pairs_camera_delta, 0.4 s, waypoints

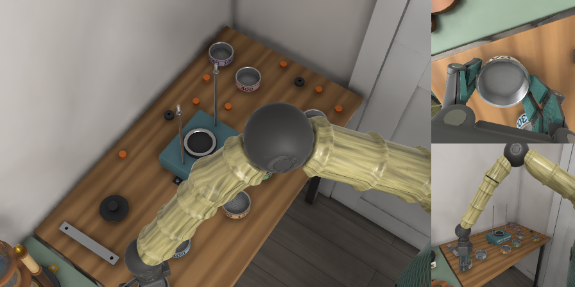R -157 366 1438, 0 51 86, -36 -80 48, 79. Camera 1458, 0 -52 -86

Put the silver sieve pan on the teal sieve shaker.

position x=+49 y=-68 z=-7 rotation rx=+0.0 ry=+1.8 rz=+3.4 grip=-10
